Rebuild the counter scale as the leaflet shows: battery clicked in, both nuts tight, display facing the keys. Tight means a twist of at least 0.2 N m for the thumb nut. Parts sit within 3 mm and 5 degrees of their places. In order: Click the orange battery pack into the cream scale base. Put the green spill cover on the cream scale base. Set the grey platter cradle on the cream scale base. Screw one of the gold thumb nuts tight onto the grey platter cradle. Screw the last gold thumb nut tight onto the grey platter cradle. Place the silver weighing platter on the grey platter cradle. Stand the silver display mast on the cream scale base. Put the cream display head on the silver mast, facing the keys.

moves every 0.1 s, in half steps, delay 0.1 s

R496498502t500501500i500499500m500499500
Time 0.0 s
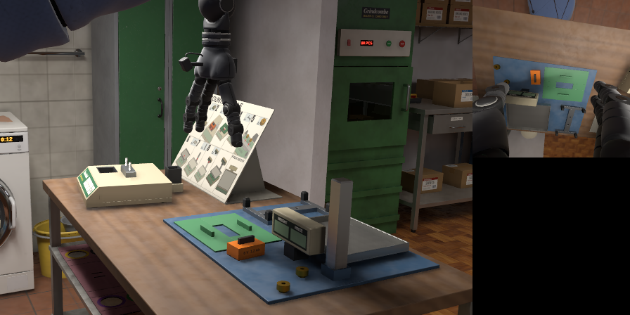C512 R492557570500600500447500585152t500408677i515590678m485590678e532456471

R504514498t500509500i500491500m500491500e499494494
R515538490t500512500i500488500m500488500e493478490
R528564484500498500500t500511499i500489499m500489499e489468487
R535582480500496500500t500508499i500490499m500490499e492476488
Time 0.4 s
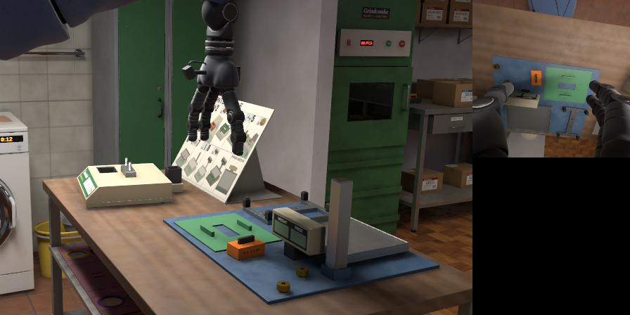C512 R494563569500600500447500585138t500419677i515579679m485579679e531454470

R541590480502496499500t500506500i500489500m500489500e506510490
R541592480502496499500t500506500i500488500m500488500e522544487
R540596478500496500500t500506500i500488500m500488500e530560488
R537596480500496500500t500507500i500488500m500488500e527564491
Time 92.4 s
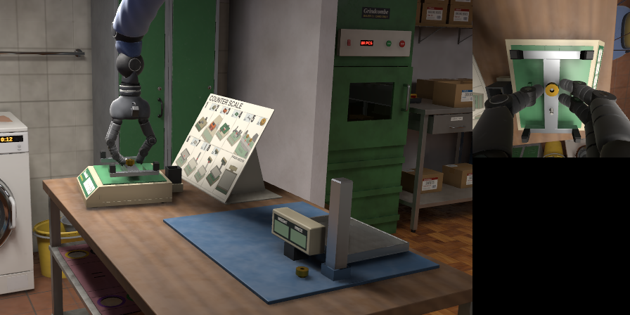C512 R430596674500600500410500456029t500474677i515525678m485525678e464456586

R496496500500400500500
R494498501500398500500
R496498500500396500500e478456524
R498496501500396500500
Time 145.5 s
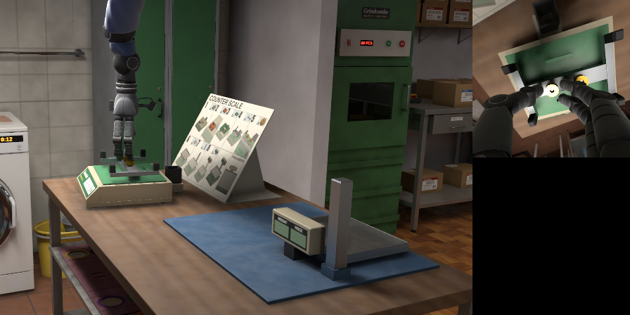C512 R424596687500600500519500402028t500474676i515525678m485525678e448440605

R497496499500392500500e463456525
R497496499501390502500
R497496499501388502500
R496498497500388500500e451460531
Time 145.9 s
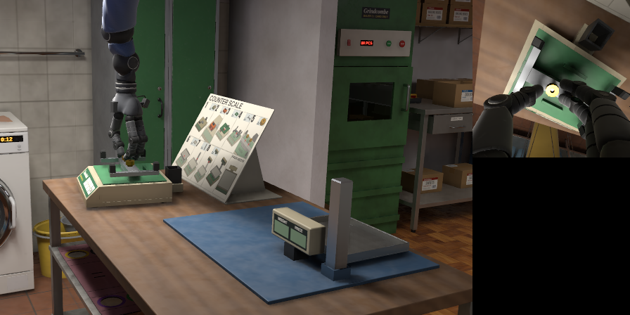C512 R424596687500600500585500447028t500474676i515525678m485525678e439430610

R496498497502388499500
R497498499502390499500
R497498499501418502500
R497500499501458502500e493502508
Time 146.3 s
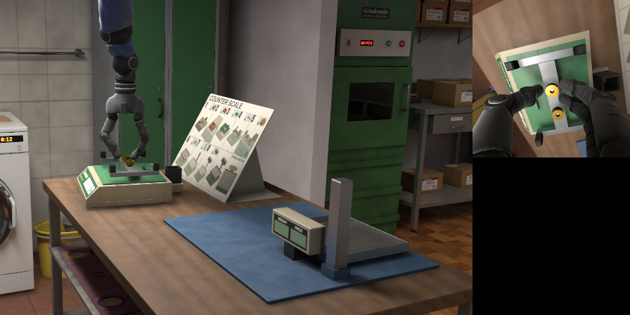C512 R424596687500600500599500515028t500474676i515525678m485525678e430423616

R500498500500486500500
R501498497
hold
hold
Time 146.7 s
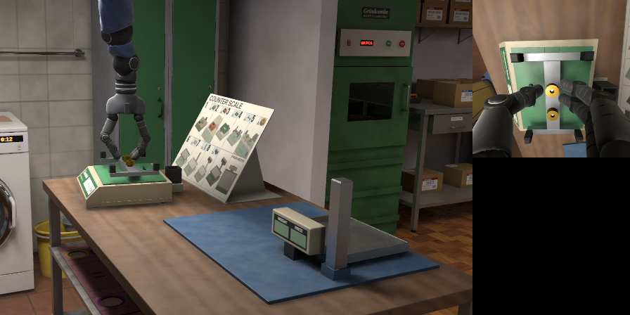C512 R424596687500600500597500526028t500474676i515525678m485525678e429422617

R496498500500506500500e518516491
R496500500500514500500t500504501i500496501m500496501e530528485
R497502499500526500500
R497500499500540500500t500504500i500495500m500496500
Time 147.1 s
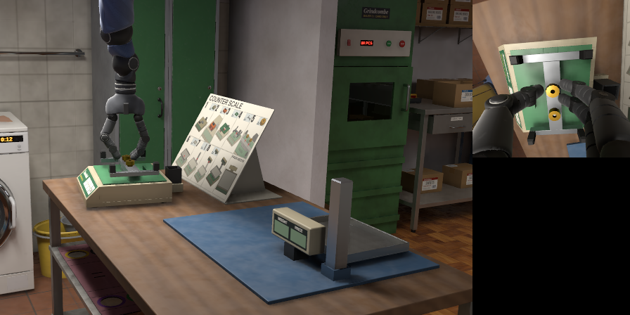C512 R424597687500600500599500515023t500477677i515522678m485523678e433426614

R496498502500568500500t500506500i500494500m500494500
R499498503499594498500t500504499i500497499m500497499
R499500503499606498500t500510496i500492497m500492497
R501500502500610500500t500515493i500488495m500488495e540550478
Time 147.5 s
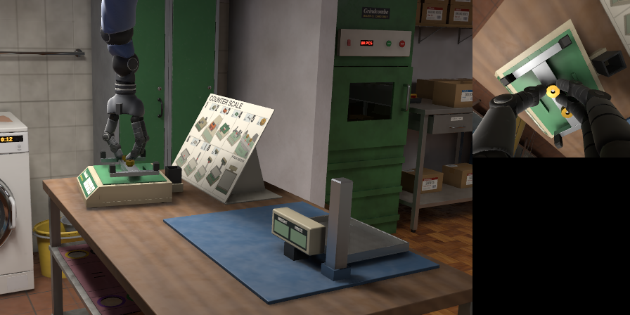C512 R424596687500600500589500454015t500481676i515518678m485519678e441433609

R501500502500610500500i500490496m500489496
R501498502497610499500t500516493i500490496m500488496
R503498501497610499500t500516493i500490496
R503498501500610500500t500517493i500489496
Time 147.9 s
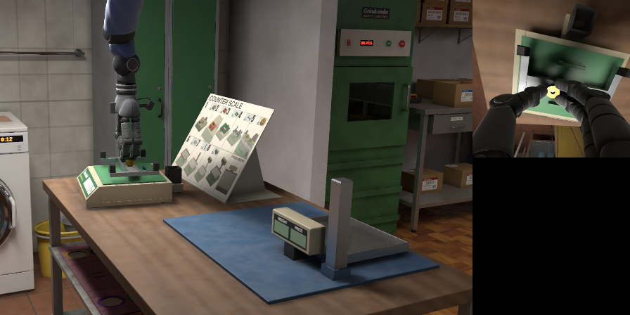C512 R424597688500600500537500407012t500482676i515516677m485518677e447441605

R502498499500610500500t500516493m500487495e530554476
R501498497499608498500
R501498497499606498500
R501498497499604498500t500515494i500491497m500488496
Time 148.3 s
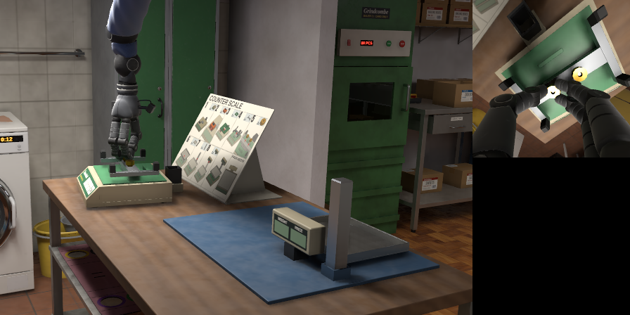C512 R425597688500600500458500409012t500482676i515515677m485518677e454452600

R501498497500604500500e516552483
R500498496500604500500
R500498496499604498500
R498500496497604499500t500513495i500491497m500488496
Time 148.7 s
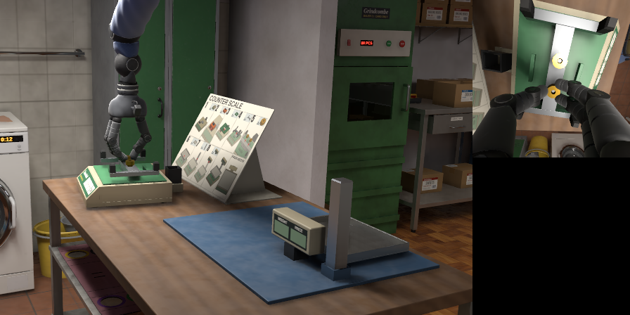C512 R426597687499600501407500464012t500483676i515516677m485518678e459462595

R498500496498602501500t500512495e507540492
R496500496500602500500i500492497m500489496
R496500496499600498500t500511496
R496500497497598499500
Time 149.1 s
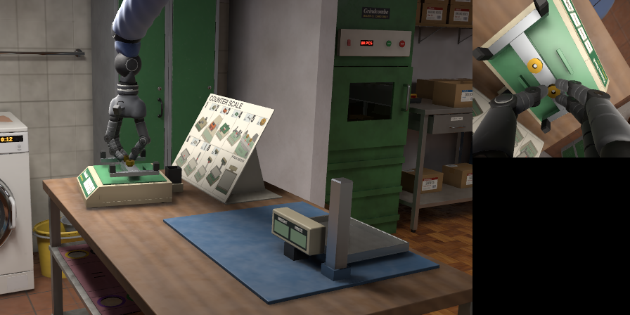C512 R426597686499600501408499539012t500483676i515516677m485519678e461471591

R495500498497598499500t500510496i500492497
R495500498499600498500m500489496e501536493
R495500498499600498500t500509496
R496500500499598498500m500490496
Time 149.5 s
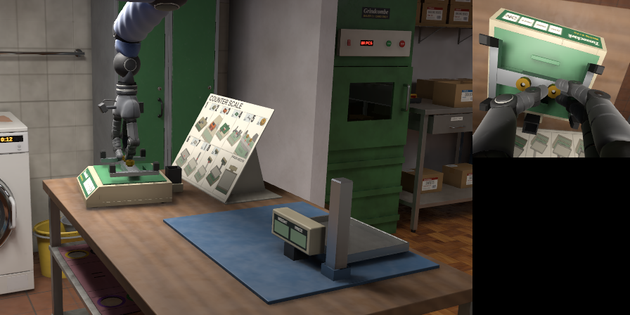C512 R425597686500600500466500594012t500483676i515517677m485518678e462482589

R494500501500600500500
R494500501500600500500e496532497
R494500501497598499500t500512495i500491497m500489496
R495500503497598499500m500488496
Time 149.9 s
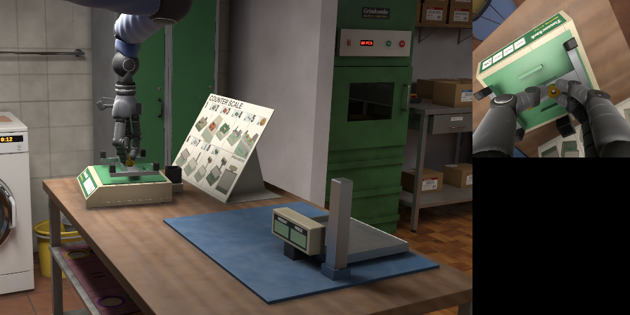C512 R424597686500600500538500592012t500483676i515516677m485518677e462489588

R495500503500600500500
R496500502500578500500
R496500502499538498500
hold
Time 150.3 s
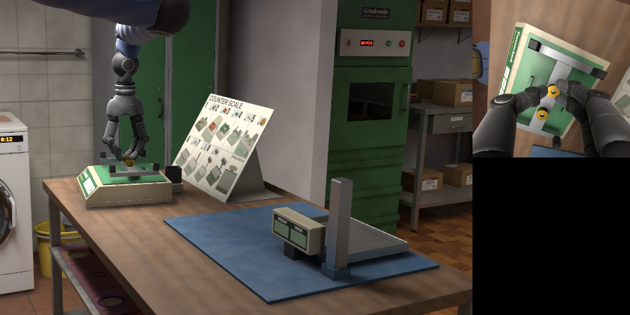C512 R424597687500600500580500560012t500482676i515516677m485518677e461494587

hold
R500498500500486500500t500509496i500494498m500492497e503472505
R500498500500470500500t500503499i500498499m500497499e504450509
R502498499500440500500t500499500i500501500m500501500
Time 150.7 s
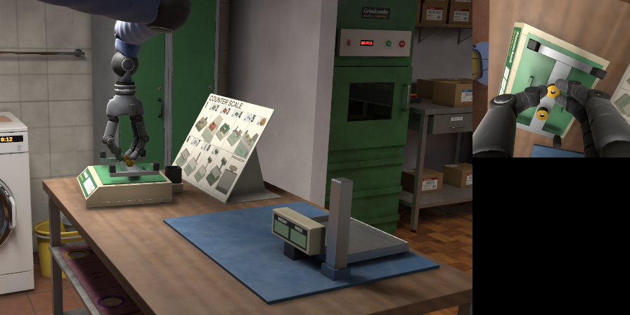C512 R424597687500600500577500564012t500482676i515516677m485517677e461492587

R502496499500412500500t500498500i500502500m500503500e502458508
R501496502500400500500t500498500i500503500m500504500
R498494501500396500500t500497499i500503499m500505500
R498494501501396502500t500496500i500505500m500505501e498464510
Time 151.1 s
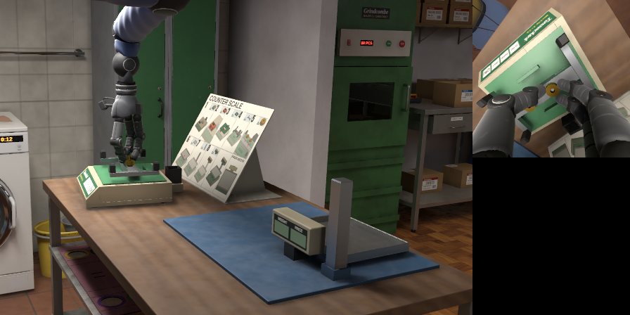C512 R425596686500600500515500599020t500478676i515520677m485521677e462481590

R498496501501398502500t500496500i500506500
R499496503500398500500i500504501
R496498502500398500500e492462515
R498496501500398500500i500500501m500501500
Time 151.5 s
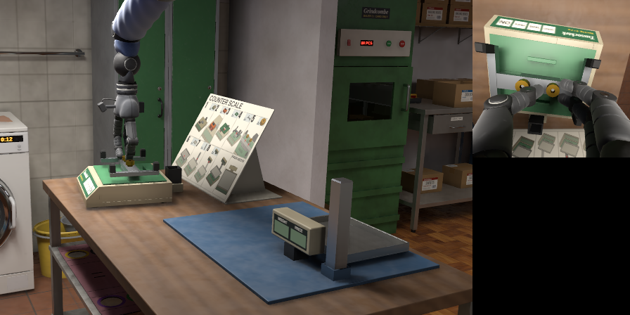C512 R425596686500600500451500587028t500474676i515526678m485524678e461475591

R498498501500398500500i500499500
R498498501500400500500e492458515
R498496501501406502500
R496496502501412502500e496478506
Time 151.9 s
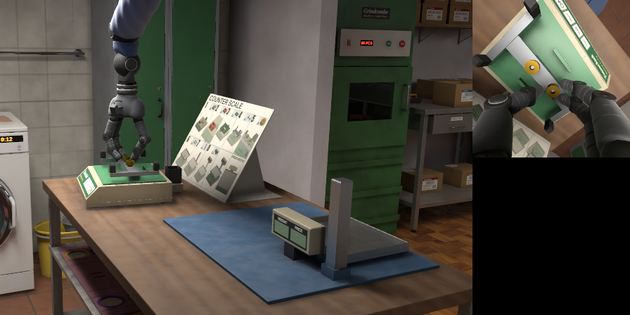C512 R425596687500600500403500522029t500474676i515525678m485525678e459463595

R496498502502410499500
R496498502502402499500
R496496502500398500500
R498496501500396500500
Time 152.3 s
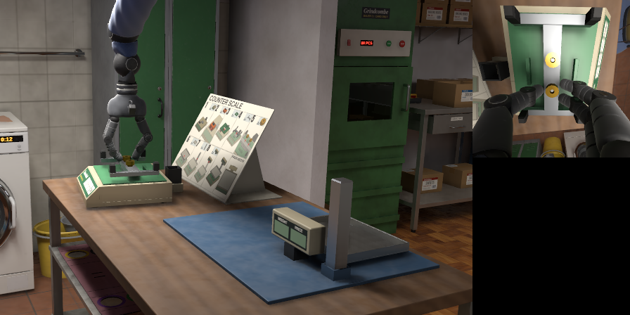C512 R425596687500600500412500453029t500474676i515525678m485525678e457456597

R496498502500394500500e478456522
R496496502502394499500
R496496500500394500500e473452522
R496498500501394502500
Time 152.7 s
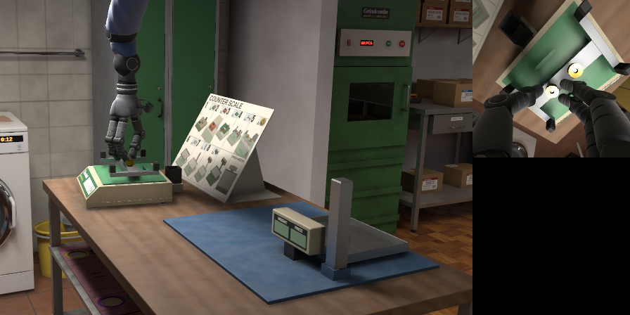C512 R425596687500600500462500408029t500474676i515525678m485525678e453449601

R498496501501394502500
R497496499502392499500e464452527
R496496500502390499500
R496496500500388500500
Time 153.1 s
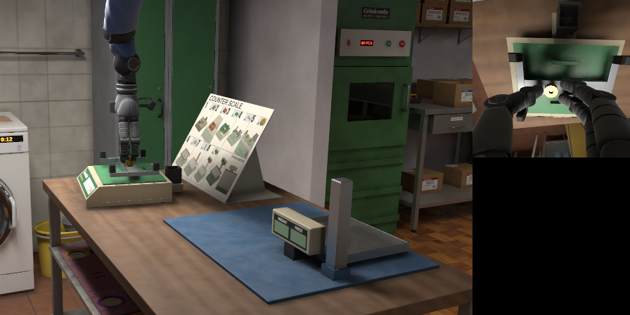C512 R425596687500600500549500413029t500474676i515525678m485525678e444435607

R497498499500388500500
R496498497501390502500e454462529
R496498497501390502500
R499496498502394499500
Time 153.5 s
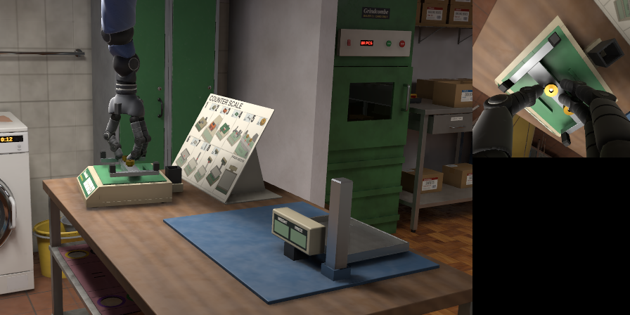C512 R425596686500600500594500467029t500474676i515525678m485525678e436428612

R497498499502400499500e464480522
R497498499500428500500e487500511
R499500498500464500500
R501500497500488500500e512514496
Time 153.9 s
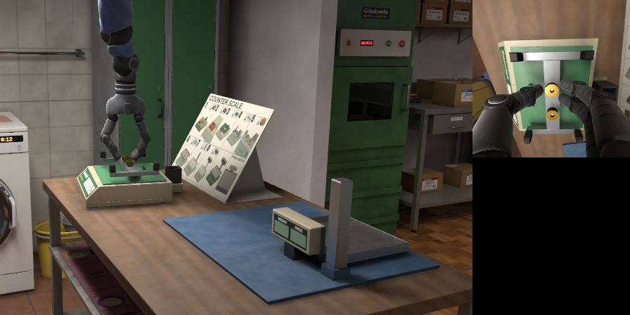C512 R425597686500600500595500530029t500474676i515525678m485525678e429423617

R499498498
hold
R496496500500500500500
Ri500498500m500498500
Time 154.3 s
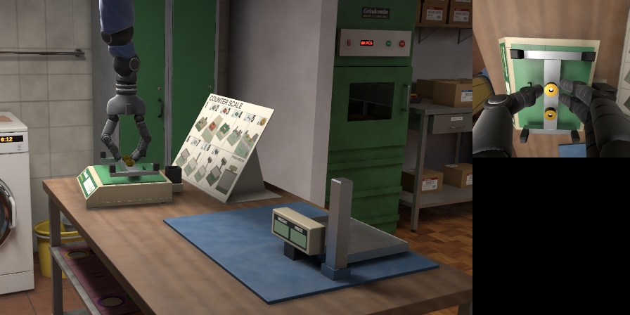C512 R425597686500600500595500531029t500474676i515525678m485525678e430423616

R496498500500504500500t500504501i500495500m500495500
R494498501500510500500e519520493
R494498501500522500500t500504500i500495500m500495500e539536480
R494500501500536500500t500506500i500495500m500495500e558554469
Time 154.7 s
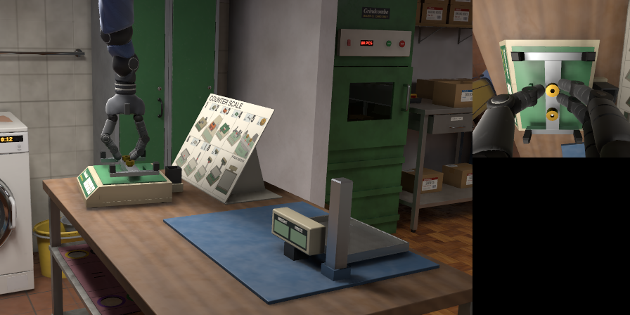C512 R424596686500600500597500523020t500478677i515520678m485520678e434426614

R496500502500560500500i500495500m500495500e578580455
R497500504500584500500t500505500i500501500m500500499e571586458
R499500503500600500500t500501499i500499499m500497499
R499498503497608499500t500511495i500492497m500491496
